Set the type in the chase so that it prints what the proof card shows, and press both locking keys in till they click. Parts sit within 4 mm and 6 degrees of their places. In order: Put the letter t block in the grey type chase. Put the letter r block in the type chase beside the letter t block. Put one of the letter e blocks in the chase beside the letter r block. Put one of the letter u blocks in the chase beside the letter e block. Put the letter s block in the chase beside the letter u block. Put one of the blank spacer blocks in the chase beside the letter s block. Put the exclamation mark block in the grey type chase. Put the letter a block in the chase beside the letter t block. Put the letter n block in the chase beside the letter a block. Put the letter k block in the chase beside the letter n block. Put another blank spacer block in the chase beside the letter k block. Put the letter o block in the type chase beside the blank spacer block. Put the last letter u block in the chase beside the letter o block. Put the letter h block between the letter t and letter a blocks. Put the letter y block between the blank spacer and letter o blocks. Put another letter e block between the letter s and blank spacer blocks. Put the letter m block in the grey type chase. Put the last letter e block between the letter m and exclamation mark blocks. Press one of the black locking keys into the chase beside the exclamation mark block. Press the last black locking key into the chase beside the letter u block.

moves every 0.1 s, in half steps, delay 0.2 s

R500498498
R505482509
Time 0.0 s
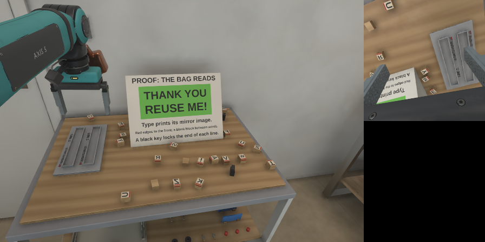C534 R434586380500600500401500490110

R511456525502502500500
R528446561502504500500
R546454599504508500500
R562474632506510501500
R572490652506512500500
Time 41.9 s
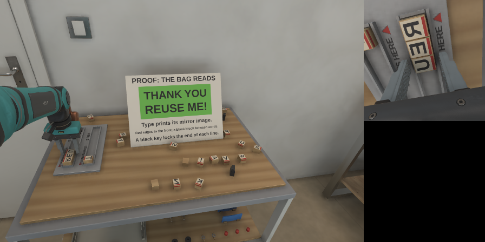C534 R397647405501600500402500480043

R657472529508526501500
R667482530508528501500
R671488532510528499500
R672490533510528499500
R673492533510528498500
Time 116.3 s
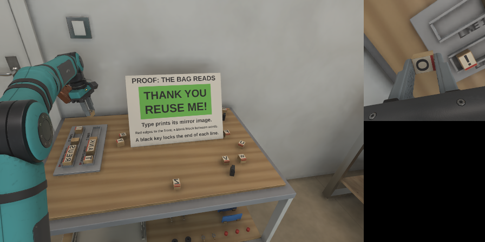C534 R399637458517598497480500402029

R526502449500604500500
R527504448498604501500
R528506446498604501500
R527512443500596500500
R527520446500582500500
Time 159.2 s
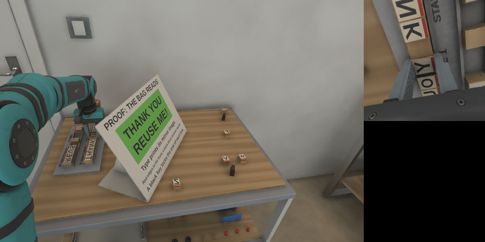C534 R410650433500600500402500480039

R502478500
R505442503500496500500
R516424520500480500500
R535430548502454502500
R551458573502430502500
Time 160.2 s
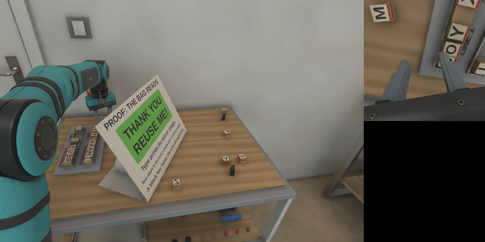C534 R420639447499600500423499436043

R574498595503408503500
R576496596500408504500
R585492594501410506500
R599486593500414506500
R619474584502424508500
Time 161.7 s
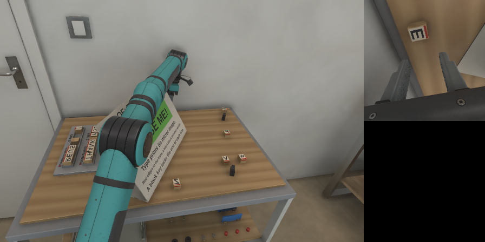C534 R488640491483599497521500402043

hold
R500498498500500500500
hold
hold
R498520498
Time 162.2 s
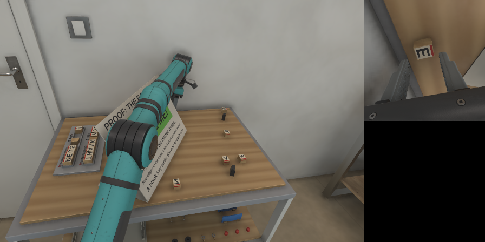C534 R492643492483599496521500402043

R499540496
R499550496
R498542498
R498524498
hold
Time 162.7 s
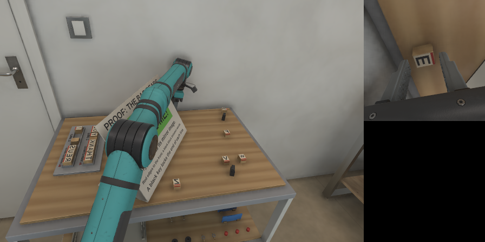C534 R492649492483598496521500402043

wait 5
R497496497
hold
hold
R498496498500500500477
R498496498
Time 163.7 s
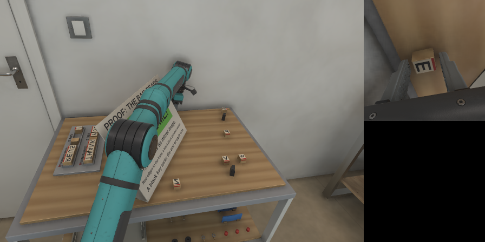C534 R492652492483598496521500402043

hold
hold
R498476498
R498442498
R493404494502502500500
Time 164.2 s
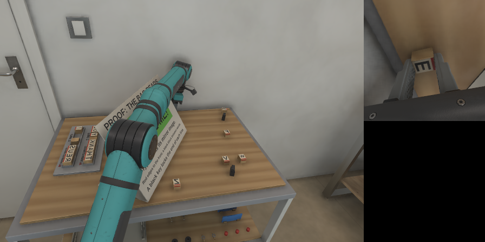C534 R492652492483598496521500402029

R486372491504508501500
R469354483505518503500
R452340474507526504500
R433340468505532505500
R412342464502536502500
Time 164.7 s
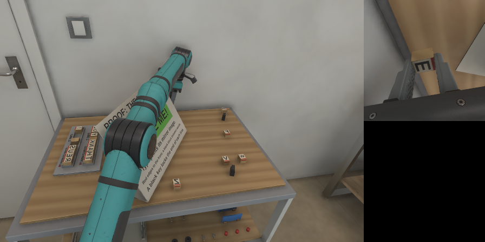C534 R490635491482598498518501402029

R390366456496540502500
R368398446492544502500
R357438429490550500500
R352476414492554501500
R357508401496556501500
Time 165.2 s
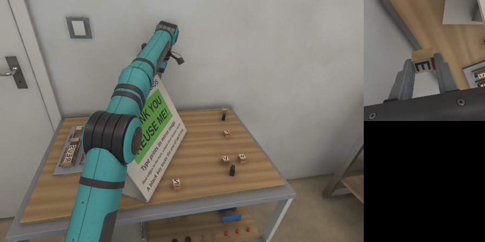C534 R471606483481598503490501401029

R365532394500558500500
R371548388501558498500
R375556387501560497500
R379562387501560497500
R383564387502560499500
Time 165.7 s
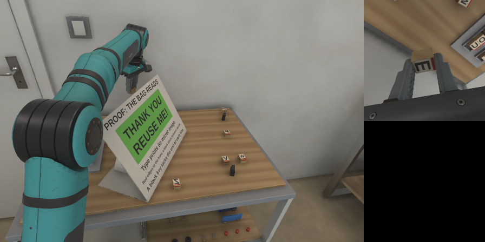C534 R444609465484598507453499412029

R385566388502558499500
R384568388500558500500
R384568390500558500500
R387568390500558500500
R390566390500556500500
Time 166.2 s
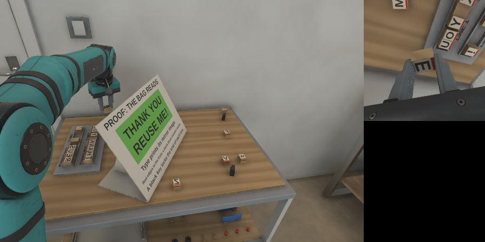C534 R421623443489599513422500437029

R394566391500556500500
R402564399502552501500
R417562414502544501500
R441548437500532500500
R467530464499518502500
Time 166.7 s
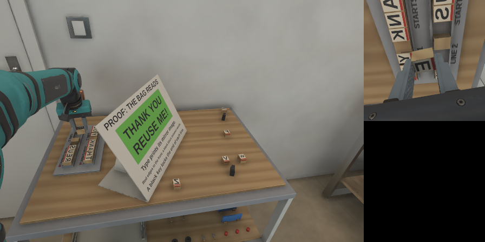C534 R400636423495598517405501470029

hold
hold
hold
hold
hold
hold
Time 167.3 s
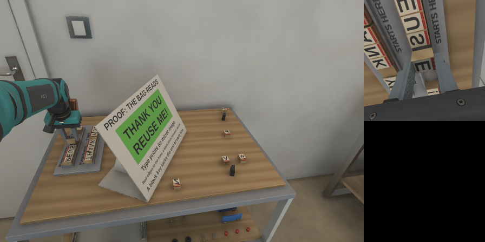C534 R394641417496598517402500481029

R502498498
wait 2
R502508500
R502520502
R502530502
R502534500
R502530498
R503524496
R503516496
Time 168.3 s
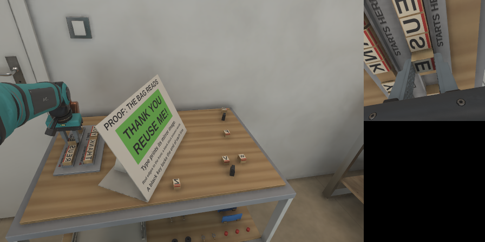C534 R395646417496598517402500480029

R501510494
hold
R501500496
hold
hold
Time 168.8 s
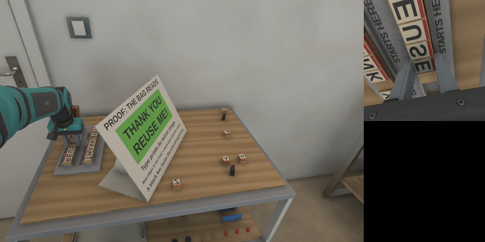C534 R395649417496598517402500480029

R500500498500500500514
hold
hold
hold
R502476498
R506440501
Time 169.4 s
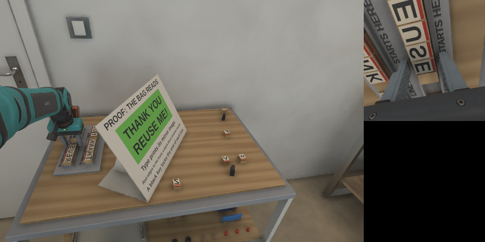C534 R395649417496598517402500480043

R532420513496494499500
R577430534490486498500
R621456555485478495500
R650480571481472494500
R661496574481470493500
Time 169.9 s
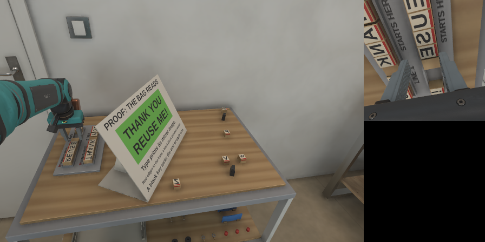C534 R398640418497599516402500478043

R664508574483470493500
R652520567486474493500
R630530557489480496500
R594530541493488497500
R553522523
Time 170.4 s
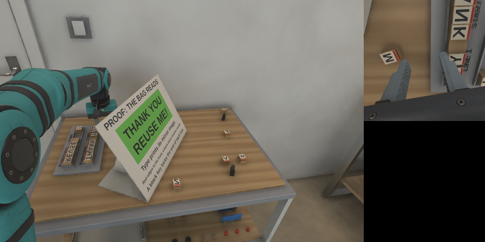C534 R428640433498600504408500460043

R524510510499498497500
hold
hold
hold
hold
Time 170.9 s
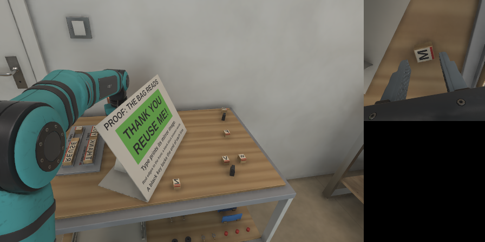C534 R440644438499600500411499455043

hold
R498496499
R496496498
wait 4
R499520497
R500540496
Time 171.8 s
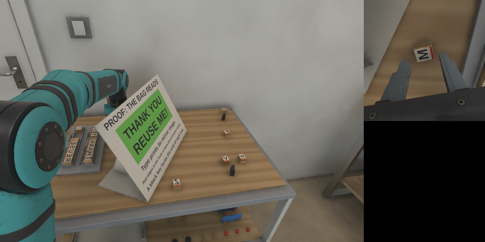C534 R440644438500600500411500455043

R500550496
R500544496
hold
R499512497
hold
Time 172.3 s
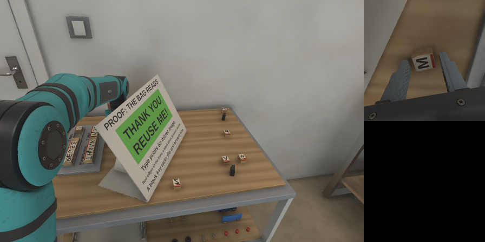C534 R439651438500600500411500455043

hold
hold
hold
R501498498500498500477
hold
hold
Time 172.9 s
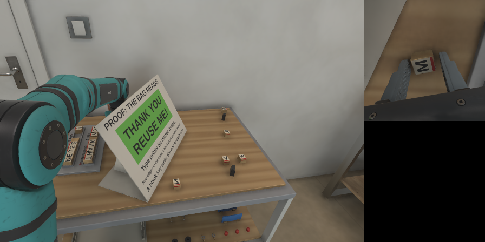C534 R439652438500600500411500455043

R501498498500500500500
R498476499
R498436499
R473408495500504500500
R430400487500512500500
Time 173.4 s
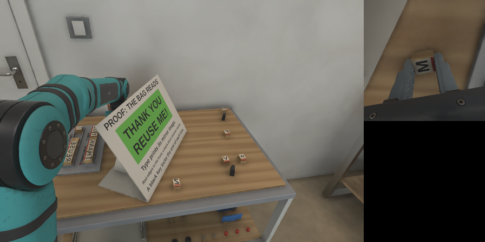C534 R440651438500600500411500455029

R381420478500522500500
R344448473500528500500
R324478472500530500500
R320502471500530500500
R332520472499528502500
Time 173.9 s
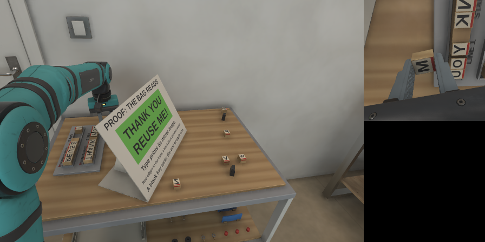C534 R422636435500600500406501465029

R359536475499522502500
R399536481
R443526489
hold
R495502497
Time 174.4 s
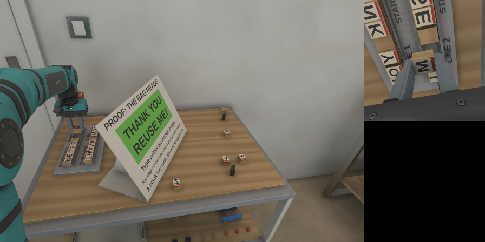C534 R394641431501600500402501479029

hold
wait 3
R504498499
hold
hold
hold
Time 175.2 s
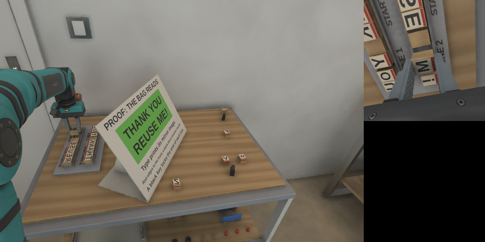C534 R392642430500600500402500480029

hold
R501508496
R501520496
R501530496
R503532496502500500500
R503528496
R503522495
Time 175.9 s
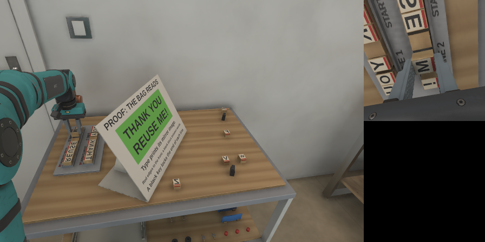C534 R392645430500600500402500480029

R501516496
R501510496
hold
hold
hold
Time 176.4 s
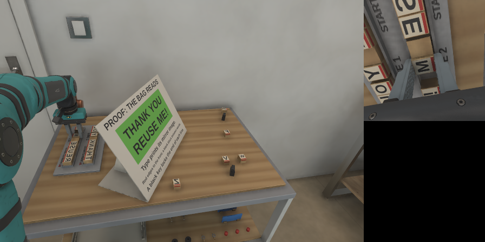C534 R392649430500600500402500480029

hold
R502498498500500500514
hold
hold
hold
R500492498
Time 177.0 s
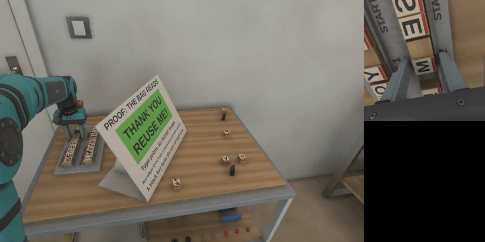C534 R392650430500600501402500480043

R504462501500502500500
R513430507498508500500
R543418527498530502500
R577430552496554501500
R605452574493572503500
R619466586492582501500
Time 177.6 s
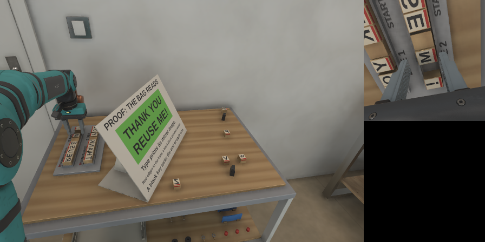C534 R394642431500600500401500484043

R624472592490582502500
R623474595490582501500
R624476599490580502500
R623478602491578503500
R625480603491576504500
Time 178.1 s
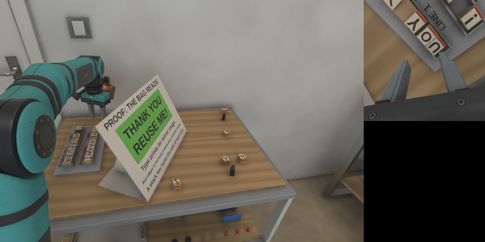C534 R413635445497600496404499529043

R626480604490574506500
R629482601489574509500
R632484598490572510500
R636488587490572512500
R640490578493570514500
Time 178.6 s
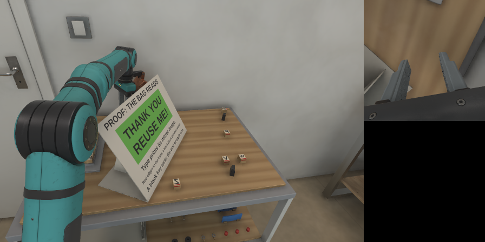C534 R440631467490599491436500577043

R646494566493570517500
R651498558497570518500
R653502547500572519500
R655506540502572519500
R655508533506574519500
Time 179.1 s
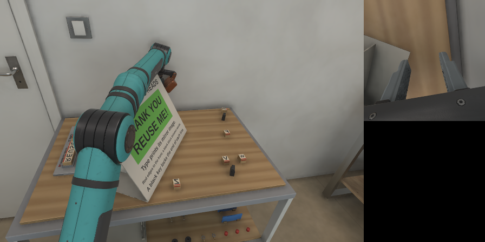C534 R464630482478597493474501597043

R657510531508576518500
R657514530507580515500
R656514530506584513500
R652514532507588510500
R649514534506590508500
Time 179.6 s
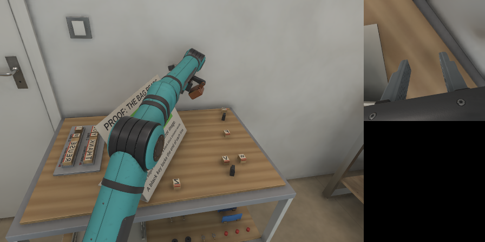C534 R495631490465593509523499597043

R647514535507590508500
R648516537506590505500
R648516538507590504500
R647516537507590503500
R646518535508588503500
